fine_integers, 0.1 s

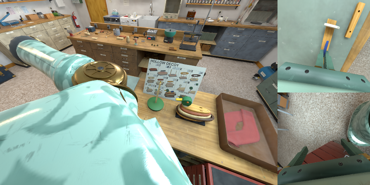R 16 -340 735, -37 -26 -89, 9 94 -31, 110. L -39 624 910, 1 1 -100, -60 -80 -1, 5. Base. Head 69 48. Camera 61 74 1483, 24 62 -75, 93 -36 0
1553,-34019,73455,-2129,-27399,4192,11000,-3924,62432,90961,-29667,9982,-96,485,0,0,0,12070,8455

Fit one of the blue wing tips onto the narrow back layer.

1567,-34013,73456,-2128,-27397,4184,11000,-246,62859,94728,-29676,10000,-105,0,9,-3,1,12064,8456
